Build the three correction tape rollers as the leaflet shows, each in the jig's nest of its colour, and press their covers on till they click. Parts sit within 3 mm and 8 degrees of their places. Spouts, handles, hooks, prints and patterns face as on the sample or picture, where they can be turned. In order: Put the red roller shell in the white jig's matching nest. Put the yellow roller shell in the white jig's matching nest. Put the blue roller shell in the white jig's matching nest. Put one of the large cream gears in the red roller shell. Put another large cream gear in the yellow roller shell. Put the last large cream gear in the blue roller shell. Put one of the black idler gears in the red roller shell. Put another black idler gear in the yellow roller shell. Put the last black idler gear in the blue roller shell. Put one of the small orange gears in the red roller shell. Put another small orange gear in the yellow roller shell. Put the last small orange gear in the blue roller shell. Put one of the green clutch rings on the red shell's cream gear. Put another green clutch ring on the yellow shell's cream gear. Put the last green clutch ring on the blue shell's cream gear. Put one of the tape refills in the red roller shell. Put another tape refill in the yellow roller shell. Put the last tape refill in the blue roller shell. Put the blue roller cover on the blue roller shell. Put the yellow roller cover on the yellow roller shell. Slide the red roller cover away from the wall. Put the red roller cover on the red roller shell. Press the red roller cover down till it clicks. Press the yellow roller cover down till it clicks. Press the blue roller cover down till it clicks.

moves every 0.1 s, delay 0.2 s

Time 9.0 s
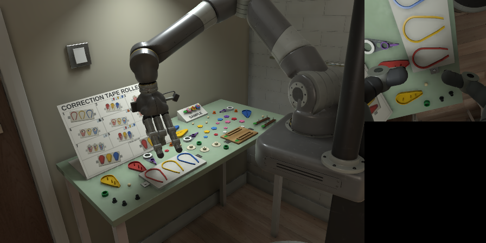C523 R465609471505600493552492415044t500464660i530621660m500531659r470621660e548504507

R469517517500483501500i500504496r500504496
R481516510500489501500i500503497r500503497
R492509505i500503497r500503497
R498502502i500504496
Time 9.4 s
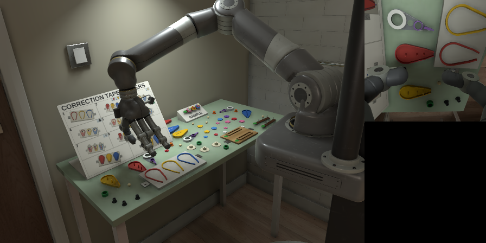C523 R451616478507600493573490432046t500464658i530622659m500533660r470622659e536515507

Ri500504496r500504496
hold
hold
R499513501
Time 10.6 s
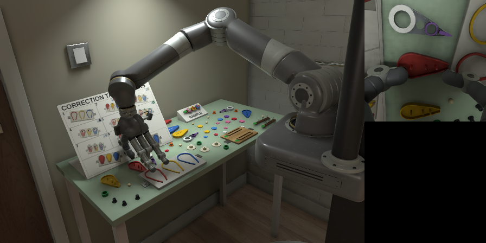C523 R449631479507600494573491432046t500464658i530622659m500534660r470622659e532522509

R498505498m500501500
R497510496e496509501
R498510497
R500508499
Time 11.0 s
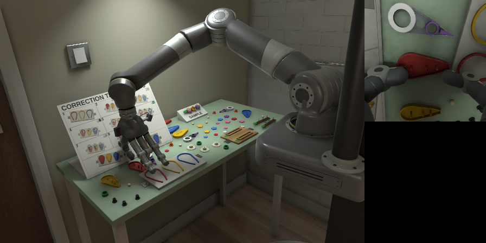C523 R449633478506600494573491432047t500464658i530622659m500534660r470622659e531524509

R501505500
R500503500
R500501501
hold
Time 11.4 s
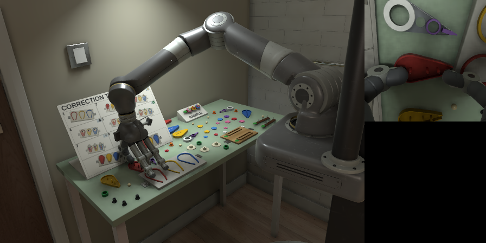C523 R449636478506600494573491432047t500464658i530622659m500534660r470622659e530526509

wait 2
Rt500504500i500503498m500495500r500503498
hold
Rm500495500
Rt500506500m500495500
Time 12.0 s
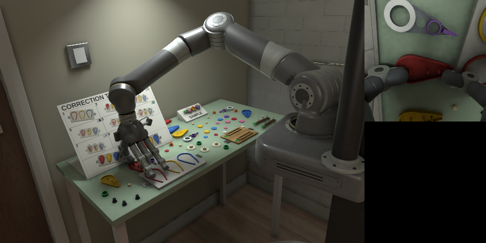C523 R449636478506600494573491432042t500466658i530623658m500531660r470623658e530526509

Rm500495500
Rt500501499i500499501m500498499r500499501
Rt500502498i500494505m500494497r500494505
Ri500493506r500493506
Rt500503499i500492506r500492506
Ri500492506m500494498r500492506
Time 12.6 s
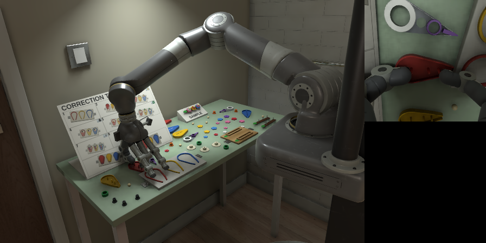C523 R449636478506600494573491432038t500468658i530623658m500530661r470623658e530526509

R500497500i500492506r500492506
R501492499i500492505r500492505
R505484496i500492505r500492505
R511476490500501500500i500492505r500492505
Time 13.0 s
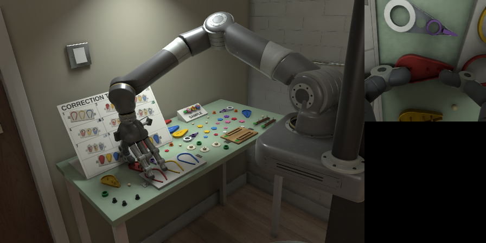C523 R449635478506600494573491432038t500468658i530612667m500529660r470612667e531525509

R521478480500503500500i500493504r500493504e514480500
R532489470500506500500i500494503r500494503e516483502
R534498468500506500500e513487501
R529502472500504500500e509491500
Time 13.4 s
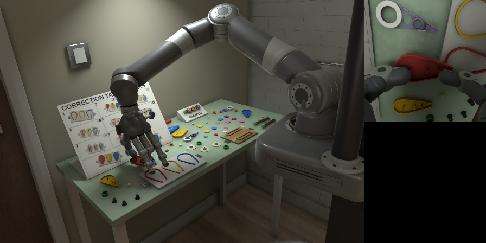C523 R455626472506600494570492429038t500468658i530603672m500529660r470603672e537517509

R521504480
R513508488
R506508494499500499500
hold
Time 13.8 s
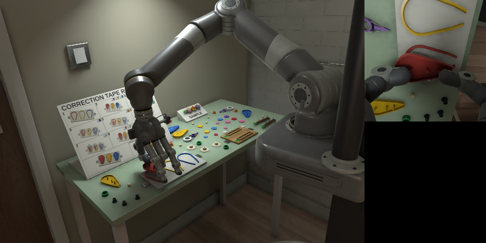C523 R467628461505600494567493426038t500468658i530600673m500529660r470600673e539514509

hold
R501500500
hold
R500502500501499501500
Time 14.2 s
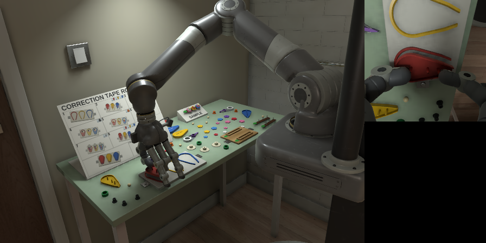C523 R468629460506600494567492426038t500468658i530600673m500529660r470600673e539515509

R501505499502498503500
R501507499502498503500
R501506500
R500505500
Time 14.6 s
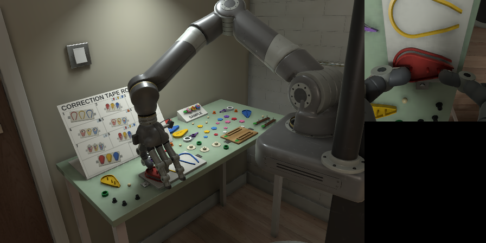C523 R468631459503600496568495427038t500468658i530600673m500529660r470600673e539514509

R500504500
hold
hold
Rt500503499m500496498
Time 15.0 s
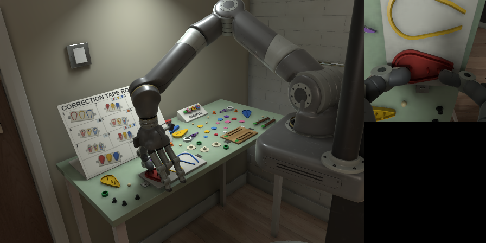C523 R468633459503600496568495427038t500468658i530600673m500529660r470600673e538515509

R500500500t500501500m500499500
R500499500t500499500m500501500
R500497500t500497500m500502500
R499492499t500496500m500504500
R497488496500499500500t500496500i500510494m500505500r500510494
R489486487i500517490r500517490
R479487478500498500500i500519488m500502500r500519488e481502487
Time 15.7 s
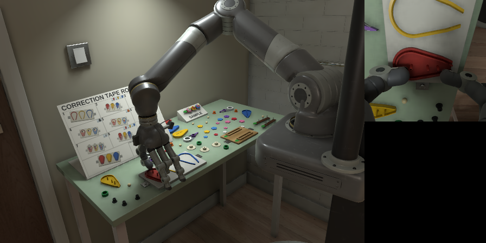C523 R467630459503600496569495428044t500465658i530602673m500533660r470602672e539513508

R466492478500497500500i500514490r500514490e472510484
R456498484500497500500i500508493r500508493e467515481
R451500497500497500500i500505496r500505496e468518481
R450501509500497500500i500503497r500503497e472519483
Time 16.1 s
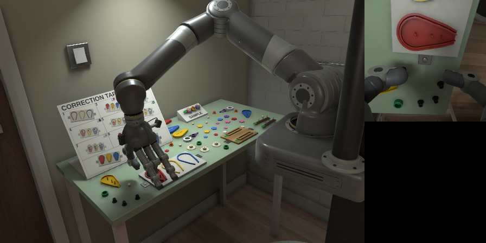C523 R453626451503600496571495430048t500464658i530621660m500534660r470621660e528517501

R452504514500497500500e475521485
R457507513501497501500e477522486
R470512509501498501500i500505496r500505496e482519489
R483515506i500505496r500505496
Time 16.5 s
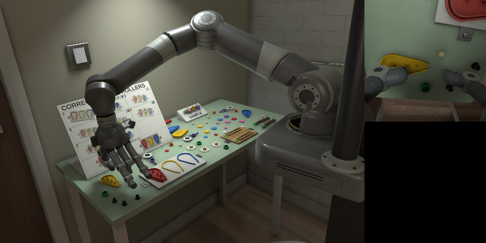C523 R433628455505600496575494434048t500463658i530620661m500534660r470620661e516526494

R493510503
hold
hold
hold
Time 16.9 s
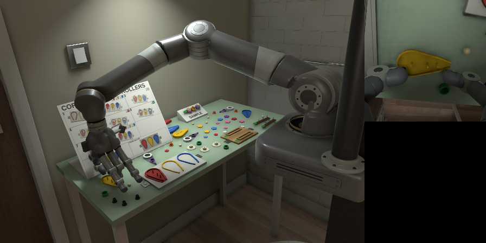C523 R428632457505600497575494434048t500463658i530624658m500534660r470624658e512530492

R501503501
R502506502500501500500
R502507502
R501506500
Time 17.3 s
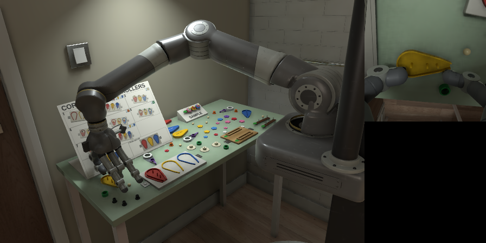C523 R428633457504600497575495434048t500463658i530625657m500534660r470625657e513530493

R501505500
R501504500
hold
hold
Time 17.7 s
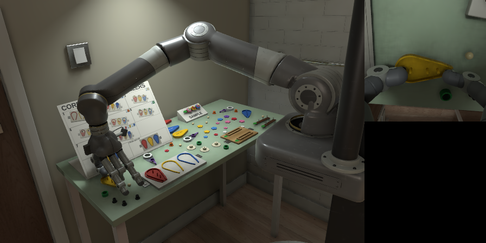C523 R429635458504600497575495434048t500463658i530625657m500534660r470625657e512532493

hold
Rt500504500m500495500
hold
Rm500495500
Rt500505500m500495500
Rt500506500m500495500
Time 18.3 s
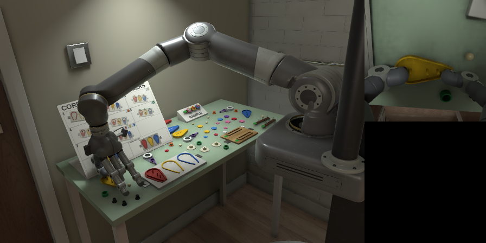C523 R429636458504600497575495433041t500466658i530625657m500531660r470625657e512532493

Rt500501499m500499499
Rt500502499i500498501m500495498r500498501
Rt500503498i500494505m500494497r500494505
Ri500493506r500493506
Ri500492506r500492506
R500497500i500492506r500492506
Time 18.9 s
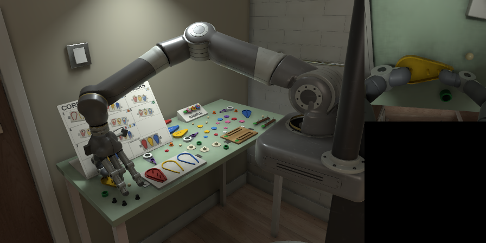C523 R429635458504600497574495433038t500468658i530622659m500529660r470622659e512531493

R500492500i500492506r500492506
R503484505i500492505r500492505
R508478513i500492505r500492505
R516480524
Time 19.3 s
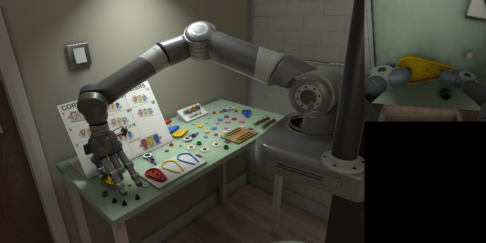C523 R429633458504600497575495434038t500468658i530612667m500529660r470612667e514529493

R526489534i500493504r500493504e528486525
R536497535e534488530
R544500528500502500500e537486528
R548499517500503500500
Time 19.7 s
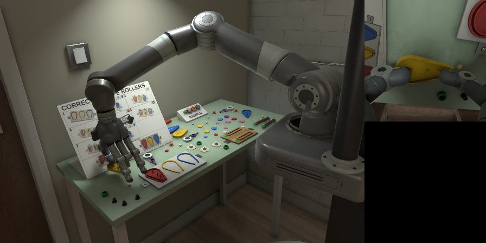C523 R438627469504600497574495433038t500468658i530603672m500529660r470603672e526522503

R551499508500504499500
R553500502500504499500
R552501497500504499500
R547501495499504499500e530487509
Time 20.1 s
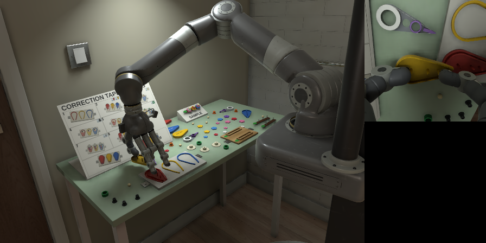C523 R460626475503600497571496430038t500468658i530601674m500529660r470601673e543513511

R538503495499504499500e523492507
R526505496e514496504
R517507496500501499500e506500502
R509506498
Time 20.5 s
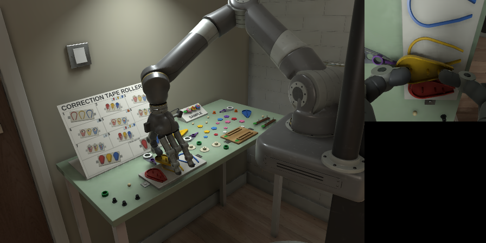C523 R479627473503600497567496426038t500468658i530601674m500529660r470601673e554509513

R503503500
hold
hold
R500503500501501498500
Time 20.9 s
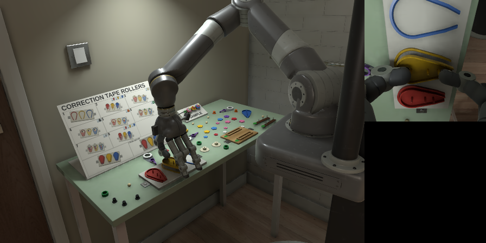C523 R482629472503600497567495426038t500468658i530601674m500529660r470601673e554509514

R500506501503501497500
R500507500
R500506500
R500504500
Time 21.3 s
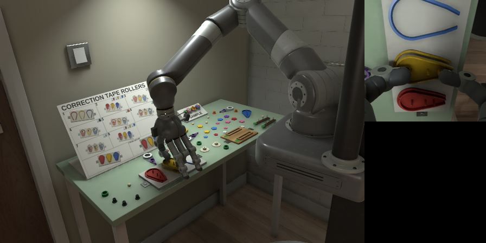C523 R482631472506600499566495425038t500468658i530601674m500529660r470601673e551509512

R499503500
hold
hold
R500500500t500502499m500495498
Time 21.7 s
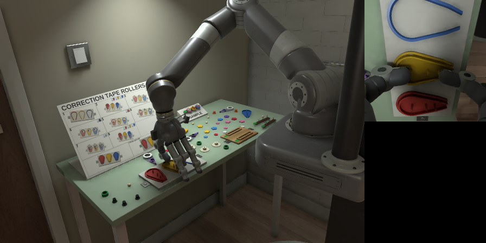C523 R482633472506600499566495425038t500468658i530601674m500529660r470601673e551510513

R500499500t500501500m500498500
R500498500t500499500m500501500
R500497500t500498500m500503500
R500492500500501500500t500496500m500504500
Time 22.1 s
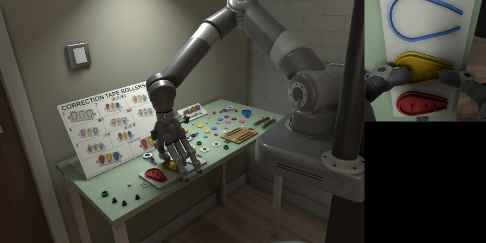C523 R482632472506600499566495425038t500468658i530601674m500529660r470601673e551510512

R500486501500503500500t500496500i500509495m500505500r500509495
R501478503500509500500i500516490m500503500r500516490
R501472507500517500500i500516489r500516489
R502469519500526500500i500514490r500514489e524486499
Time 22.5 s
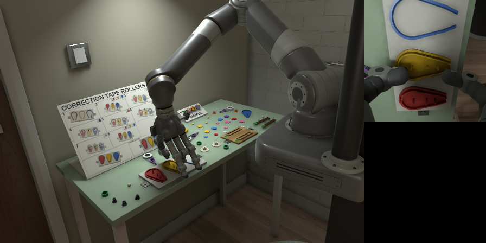C523 R482626473506600499561495421046t500464658i530608670m500534661r470608669e554506511

R503471532499532500500i500510492r500510492
R508482543499534500500
R513493549500535500500r500504497
R519499551500536500500i500503497e532496505
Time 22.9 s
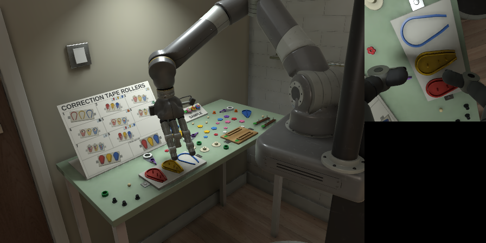C523 R484615486504600496520495402047t500464658i530622659m500534661r470623658e566500511

R524501550500536500500i500504496e533496504
R527500548500535500500e533495501
R528500547501535500500i500505496e532494498
R530500546501535500500i500503497
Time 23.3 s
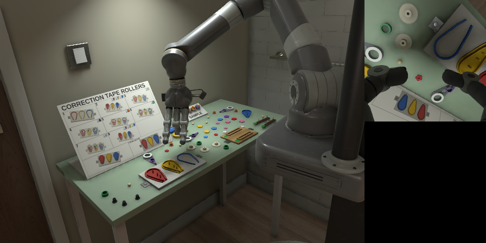C523 R494615507501600494466495406047t500464658i530621660m500534661r470625657e580498512

R530500545501535500500i500503497
R530500545500536500500i500501499
R531500545500535501500e523496496
R532500544501535500500e521497497
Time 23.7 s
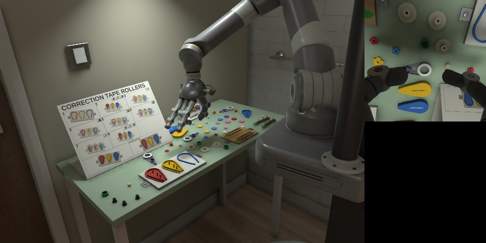C523 R508615527497600495421495438047t500464658i530625657m500534661r470625657e592495510

R532500544501535500500e517498496
R531500544501535500500e514499496
R532500544501535500500e511499497
R532500544501535499500e509500498
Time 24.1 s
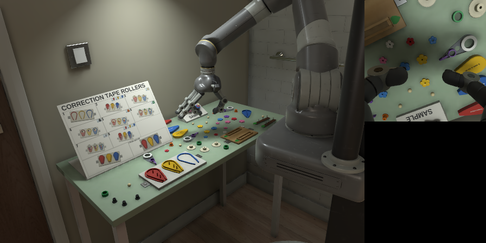C523 R522615547495600497401494488047t500464658i530625657m500534661r470625657e600495508

R532500543501536500500e508501500
R533500543501536500500e507502501
R534499542501535500500e505503502
R534500541500535499500e504505503
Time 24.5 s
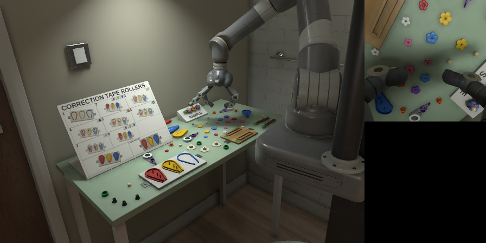C523 R537615566494600501409495542047t500464658i530625657m500534661r470625657e604495508

R535500541501535499500e503506505
R537500539501535500500
R540501535501535500500
R541508526501535499500
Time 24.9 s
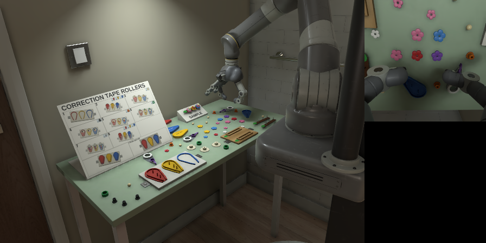C523 R553615583496600504444495583047t500464658i530625657m500534661r470625657e606498510

R540517517501534499500
R528527509500530500500
R515532504500525500500e500513511
R504530502501517499500e497512510
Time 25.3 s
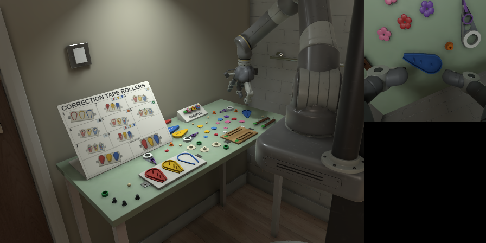C523 R568620591499600505487495599047t500464658i530625657m500534661r470625657e607500511

R501523500501510499500
R500511499
R500503499501501500500
hold
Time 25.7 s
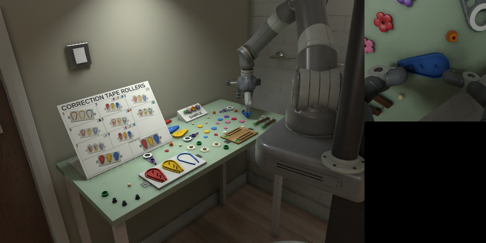C523 R571632592501600505511495599047t500464658i530625657m500534661r470625657e606505516

hold
R501504500
R503508500
R502509500
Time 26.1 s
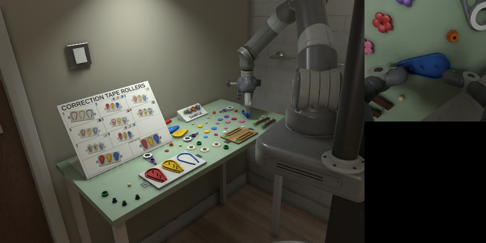C523 R571632592501600506511494599047t500464658i530625657m500534661r470625657e606506516

R501507500
R500505499
R500503499
hold
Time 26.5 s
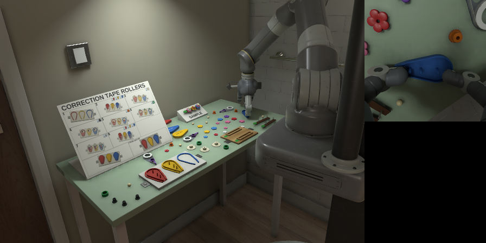C523 R572636592500600506511494599047t500464658i530625657m500534661r470625657e606507517

hold
R500500500t500503500m500496500
Rt500504500
hold
Rt500504500m500495500
Rt500501500m500498500
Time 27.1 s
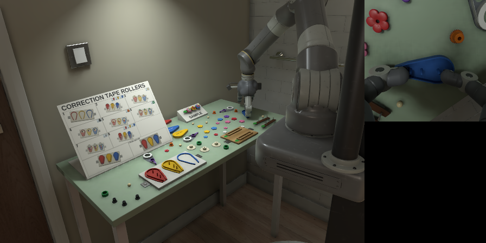C523 R572636592501600506511494599041t500467658i530625657m500531661r470625657e606507517

Rt500502499i500498502m500497498r500499501
Rt500504498i500493506m500495497r500495504
Rr500492507
R500499500t500504499i500493506m500495499r500492506
R500494500i500492506r500492506
R499487499499499500500i500492506r500492506
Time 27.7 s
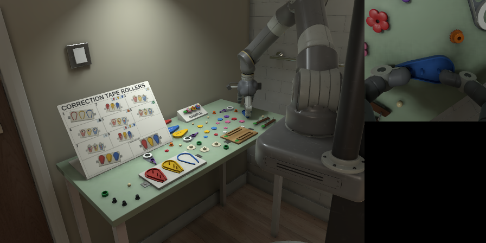C523 R571636592500600506511494599039t500468657i530619662m500530660r470620662e606507517

R497475495499494500500r500492505
R493467489500490500500i500494504r500492505
R484472475500487500500e502477480
R475483462500485500500i500496502m500495498r500494503e499478481
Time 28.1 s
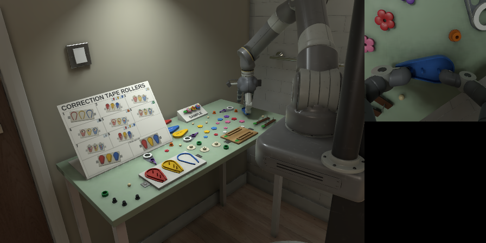C523 R570628590500600505505495600038t500468658i530611668m500530660r470609669e606501513

R470493456500484500500i500497502r500494503e494480482
R469498454500484500500i500497502r500495503e492483484
R468500453499484500500i500496502e491485486
R469500454499485500500i500498501e490487488
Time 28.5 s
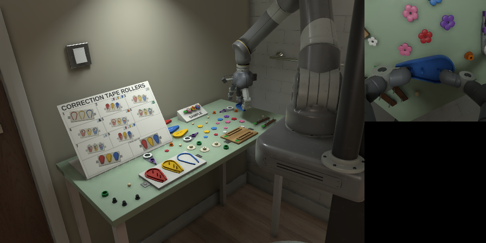C523 R559621574499600506482494598038t500468658i530607671m500530660r470602672e604492504

R469500454499485500500e490488488
R468500454499484500500i500498501r500499500e489489489
R468500454499484500500e488490490
R469500453500484501500e488491491
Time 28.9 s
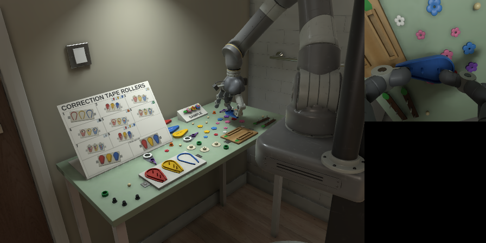C523 R545621554498600506459494591038t500468658i530604672m500530660r470601674e599486499

R469500454500485501500e487492491
R469500454499486500500i500498501e485494493
R468500454499490500500e482495493
R469500454499495500500e479494492
